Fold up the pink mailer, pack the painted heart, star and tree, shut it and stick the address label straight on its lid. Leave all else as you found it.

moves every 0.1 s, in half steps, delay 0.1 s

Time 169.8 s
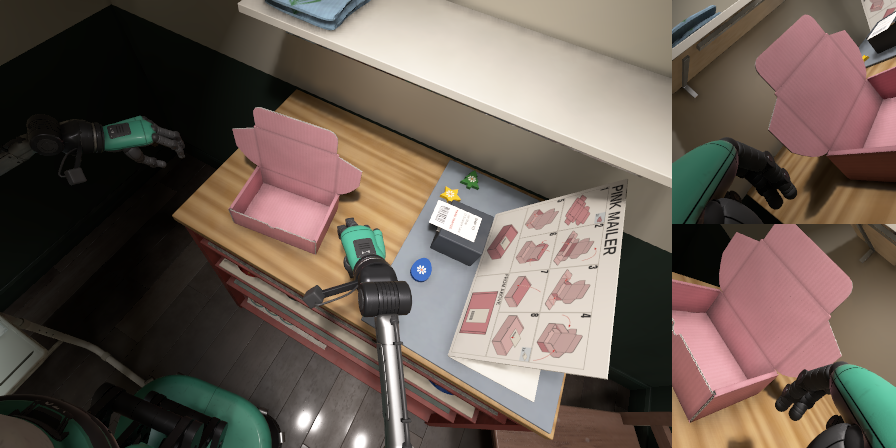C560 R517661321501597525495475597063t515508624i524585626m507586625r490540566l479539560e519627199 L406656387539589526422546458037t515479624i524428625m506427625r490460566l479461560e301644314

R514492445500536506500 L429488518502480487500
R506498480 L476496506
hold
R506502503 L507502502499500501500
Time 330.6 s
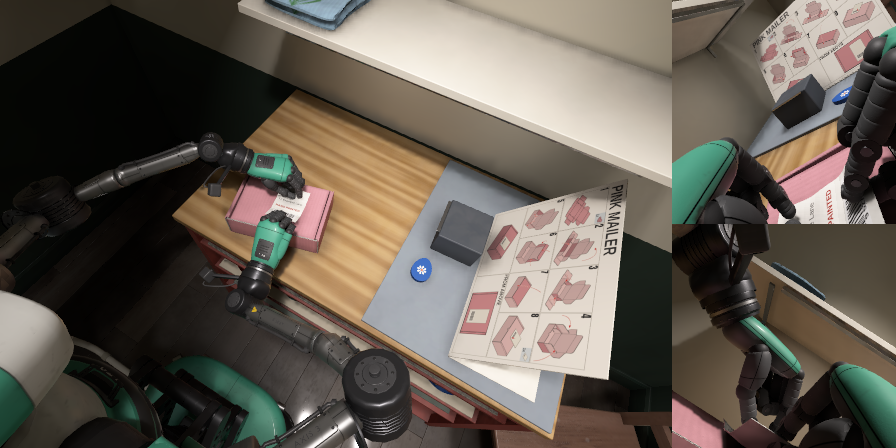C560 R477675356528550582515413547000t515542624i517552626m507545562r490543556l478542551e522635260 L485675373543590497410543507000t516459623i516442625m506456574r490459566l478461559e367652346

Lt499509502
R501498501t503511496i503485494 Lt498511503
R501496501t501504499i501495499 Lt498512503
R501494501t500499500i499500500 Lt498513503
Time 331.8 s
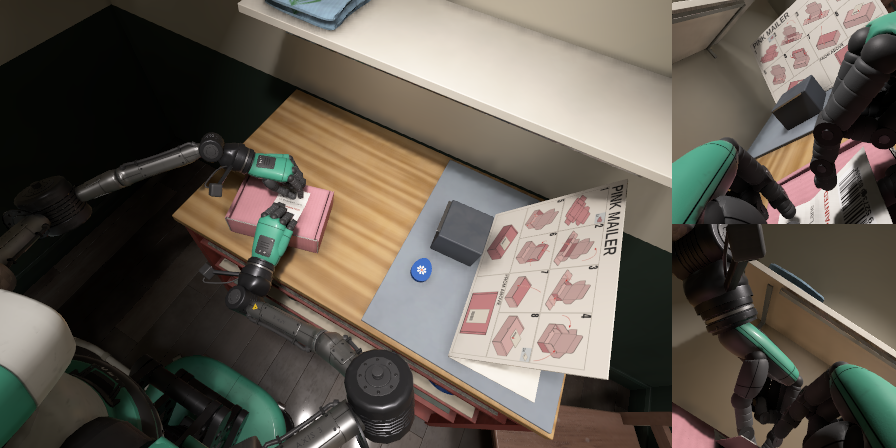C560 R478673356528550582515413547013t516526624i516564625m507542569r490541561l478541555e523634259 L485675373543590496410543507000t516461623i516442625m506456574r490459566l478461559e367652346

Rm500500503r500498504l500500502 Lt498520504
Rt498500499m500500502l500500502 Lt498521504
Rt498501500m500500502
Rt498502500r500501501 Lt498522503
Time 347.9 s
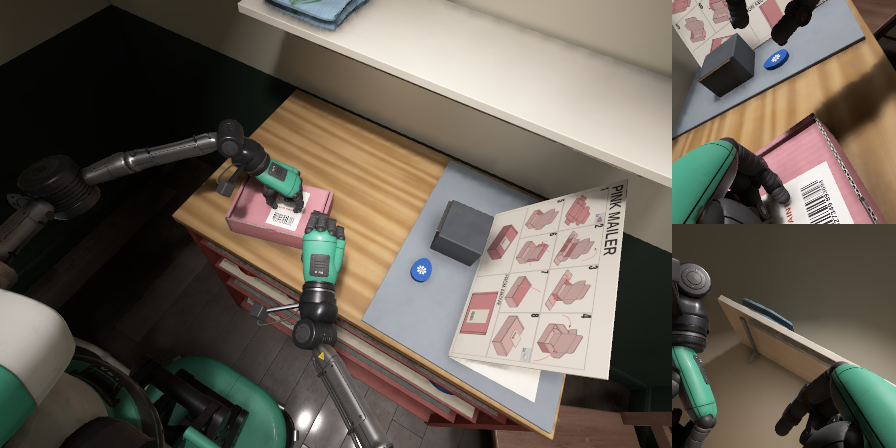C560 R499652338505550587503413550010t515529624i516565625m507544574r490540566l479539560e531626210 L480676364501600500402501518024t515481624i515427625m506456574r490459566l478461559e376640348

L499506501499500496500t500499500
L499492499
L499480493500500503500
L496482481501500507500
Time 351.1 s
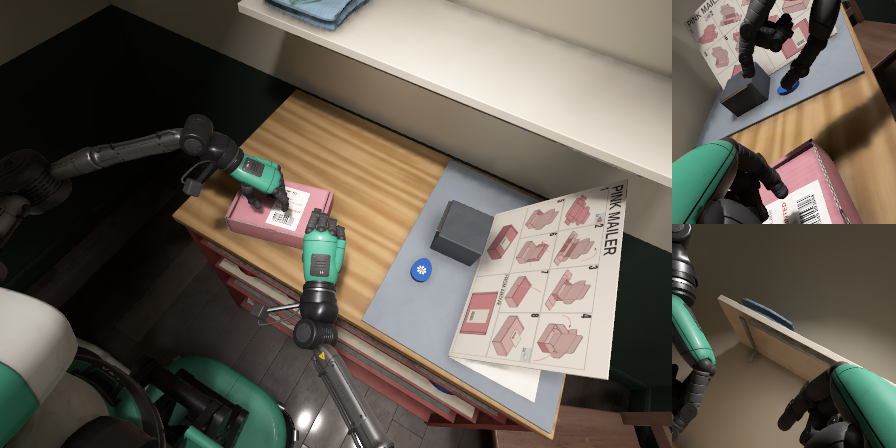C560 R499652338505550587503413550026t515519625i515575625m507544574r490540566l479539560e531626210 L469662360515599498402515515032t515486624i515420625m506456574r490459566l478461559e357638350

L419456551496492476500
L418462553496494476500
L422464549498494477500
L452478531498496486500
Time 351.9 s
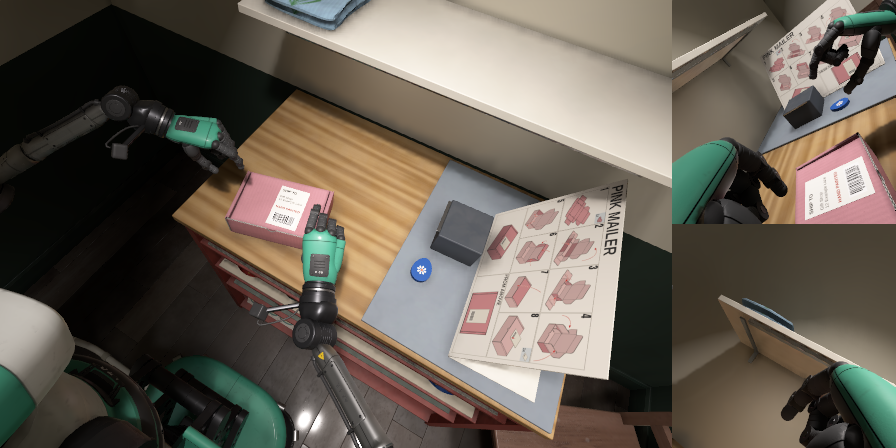C560 R499652338505550587503413550034t515513625i515580625m507544574r490540566l479539560e531626210 L449650373537593497408538508034t515486624i515420625m506456574r490459566l478461559e337641345

hold
hold
hold
hold
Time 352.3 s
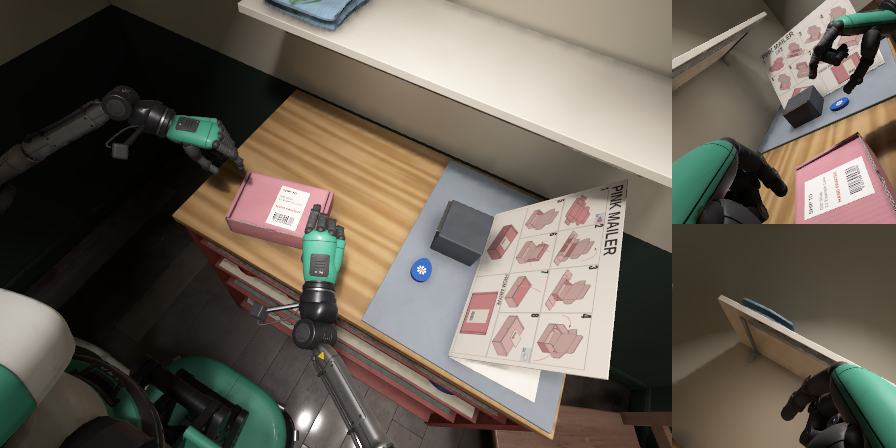C560 R499652338505550587503413550034t515513625i515580625m507544574r490540566l479539560e531626210 L448650373537593497408537508034t515486624i515420625m506456574r490459566l478461559e337641345

hold
hold
hold
hold
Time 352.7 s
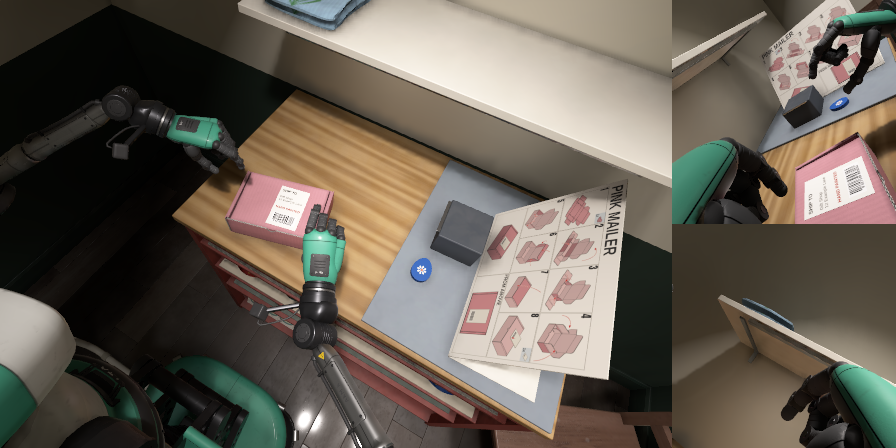C560 R499652338505550587503413550034t515513625i515580625m507544574r490540566l479539560e531626210 L448650373537593497408537508034t515486624i515420625m506456574r490459566l478461559e337641345

hold
hold
hold
hold
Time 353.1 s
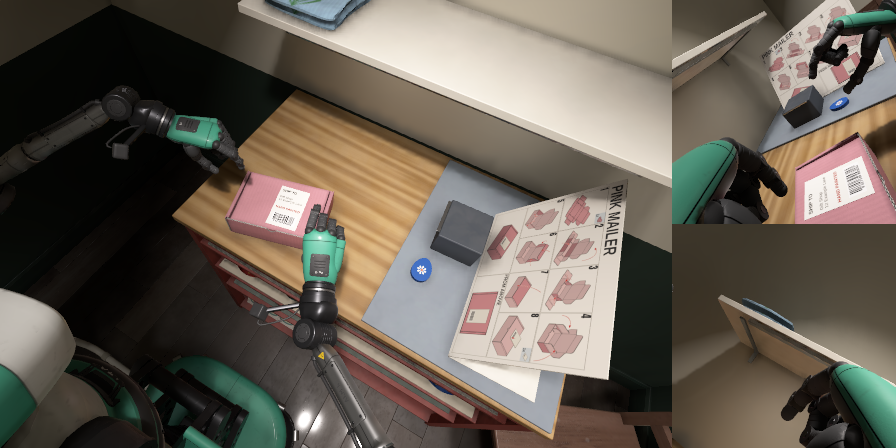C560 R499652338505550587503413550034t515513625i515580625m507544574r490540566l479539560e531626210 L449650373537593497408537508034t515486624i515420625m506456574r490459566l478461559e337641345

done
